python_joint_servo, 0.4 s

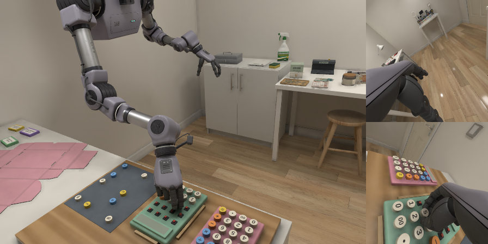R joints 13 15 66 -20 -59 66, 508 -485 53, 1 -1 -100, 52 -86 1, 14, tips 14 32 124, 22 64 125, 5 59 124, -12 43 56, -28 40 51. L joints -40 50 136 13 -55 42, 325 366 202, 0 0 -100, -100 0 0, 96, tips 15 12 123, 26 -105 124, 5 -106 125, -16 -106 122, -40 -102 103. Torso joints 692. Base. Camera 800 -1012 588, -39 82 -42, 91 40 -8
right.servo_j([0.218, 0.259, 1.160, -0.342, -1.038, 1.144])
right.gripper.move(0.014)
right.move_thumb(0.014, 0.032, 0.124)
right.move_index(0.022, 0.064, 0.125)
right.move_middle(0.005, 0.059, 0.124)
right.move_ring(-0.012, 0.043, 0.056)
right.move_little(-0.028, 0.040, 0.051)
left.servo_j([-0.690, 0.874, 2.365, 0.220, -0.958, 0.733])
left.gripper.move(0.096)
left.move_thumb(0.015, 0.012, 0.123)
left.move_index(0.026, -0.105, 0.124)
left.move_middle(0.005, -0.106, 0.125)
left.move_ring(-0.016, -0.106, 0.122)
left.move_little(-0.040, -0.102, 0.103)
torso.move(0.692)
base.move(0.000, 0.000, 0.000)

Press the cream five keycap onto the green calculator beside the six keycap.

right.servo_j([0.213, 0.265, 1.204, -0.327, -1.074, 1.127])
right.gripper.move(0.027)
right.move_thumb(0.014, 0.025, 0.124)
right.move_index(0.023, 0.072, 0.125)
right.move_middle(0.005, 0.068, 0.124)
right.move_ring(-0.012, 0.042, 0.059)
right.move_little(-0.028, 0.039, 0.053)
left.servo_j([-0.689, 0.871, 2.365, 0.220, -0.960, 0.730])
